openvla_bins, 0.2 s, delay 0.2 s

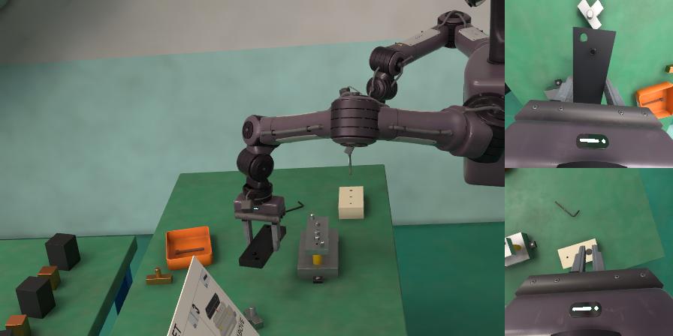R 280 -56 2235, -36 78 52, 33 -41 85, 12. L 26 179 1842, 9 91 41, -93 -7 36, 56. Base. Camera 1053, -9 -91 -41

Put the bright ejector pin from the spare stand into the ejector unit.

121 128 111 127 115 118 0 128 128 128 128 128 128 106 128 128 128
